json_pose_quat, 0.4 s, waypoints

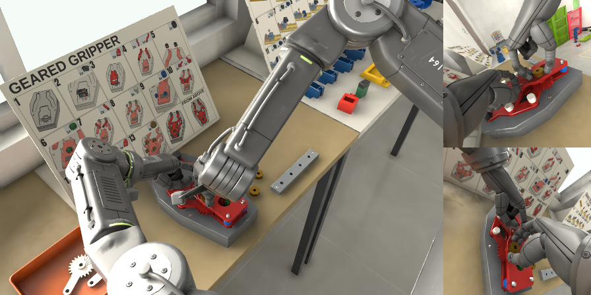R 496 -49 78, 0 0 -100, 79 -61 0, 23, tips 12 21 104, 20 57 105, 5 56 104, -9 36 47, -18 35 42. L 557 -39 53, -32 -17 -93, 14 96 -22, 0, tips 27 -65 79, 24 -92 101, 4 -33 54, -8 -31 50, -19 -31 46. Base. Camera 199 316 701, 40 -56 -72, -80 -59 1
{"right": {"position": [0.496, -0.049, 0.078], "rotation": [0.000, -0.898, -0.440, 0.002], "gripper": 0.023, "thumb": [0.012, 0.021, 0.104], "index": [0.020, 0.057, 0.105], "middle": [0.005, 0.056, 0.104], "ring": [-0.009, 0.036, 0.047], "little": [-0.018, 0.035, 0.042]}, "left": {"position": [0.557, -0.039, 0.053], "rotation": [0.154, -0.087, -0.979, 0.101], "gripper": 0.000, "thumb": [0.027, -0.065, 0.079], "index": [0.024, -0.092, 0.101], "middle": [0.004, -0.033, 0.054], "ring": [-0.008, -0.031, 0.050], "little": [-0.019, -0.031, 0.046]}, "base": [0.000, 0.000, 0.000]}

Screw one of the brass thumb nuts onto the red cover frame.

{"right": {"position": [0.494, -0.049, 0.078], "rotation": [0.006, -0.550, -0.835, 0.003], "thumb": [0.012, 0.021, 0.105], "middle": [0.005, 0.058, 0.105], "ring": [-0.009, 0.035, 0.050], "little": [-0.017, 0.033, 0.044]}, "left": {"position": [0.558, -0.039, 0.049], "rotation": [0.152, -0.085, -0.981, 0.091], "index": [0.022, -0.082, 0.104], "ring": [-0.008, -0.032, 0.049], "little": [-0.018, -0.031, 0.046]}}
